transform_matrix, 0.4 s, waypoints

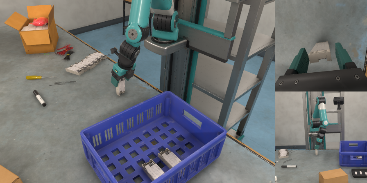R 547 -60 841, 4 -37 -93, -99 -12 0, 64. Camera 1024 659 1394, -51 -63 -59, -77 63 -1
matrix: 0.107 -0.993 0.045 0.547 -0.923 -0.116 -0.367 -0.060 0.370 -0.002 -0.929 0.841; gripper: 0.064

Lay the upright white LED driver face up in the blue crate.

matrix: 0.081 -0.993 0.089 0.547 -0.674 -0.120 -0.729 -0.055 0.734 -0.001 -0.679 0.841
